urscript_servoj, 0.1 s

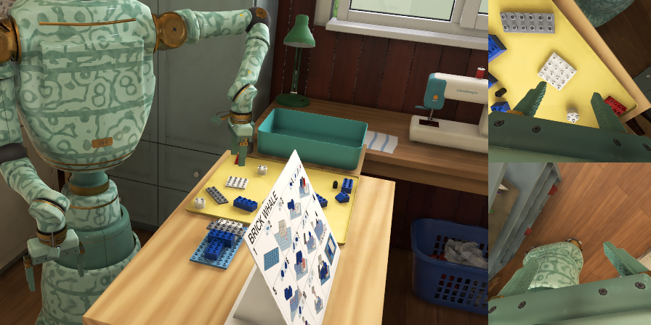R joints 3 -1 -6 96 36 -114 43, 358 -203 713, 0 0 -100, 0 -100 0, 110. L joints 24 97 -61 134 81 -66 -41, 239 402 886, 0 0 -100, -96 29 0, 76. Torso joints 367. Base. Camera 1485 -445 1579, -74 52 -43, 55 84 7
servoj([0.0521, -0.0231, -0.0971, 1.6701, 0.6310, -1.9923, 0.7522]) # right
rq_move(0) # right
servoj([0.4254, 1.6992, -1.0598, 2.3427, 1.4122, -1.1506, -0.7207]) # left
rq_move(80) # left
set_torso([0.367])
set_base([0.000, 0.000, 0.0000])

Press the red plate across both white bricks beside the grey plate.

servoj([0.0520, -0.0234, -0.0976, 1.6707, 0.6302, -1.9927, 0.7528]) # right
servoj([0.3605, 1.8795, -1.2074, 2.3427, 1.2754, -0.8299, -1.0577]) # left
set_base([0.000, 0.000, 0.0001])
